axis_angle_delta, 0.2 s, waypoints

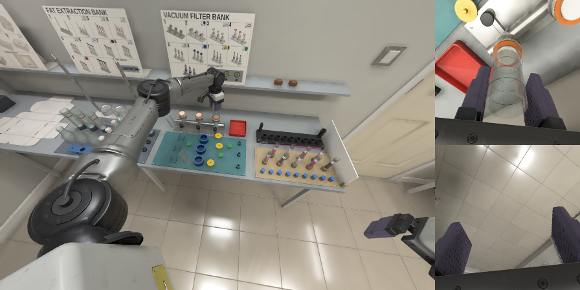R 464 -138 1199, 0 0 -100, 0 -100 0, 94. L 573 620 964, 0 0 -100, 4 100 0, 40. Head 55 54. Camera 201 60 1515, 33 48 -81, 82 -57 0

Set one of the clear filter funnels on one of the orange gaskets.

right position: 0.0 0.0 0.0
left position: 0.1 0.1 -0.5; gripper: 3.7
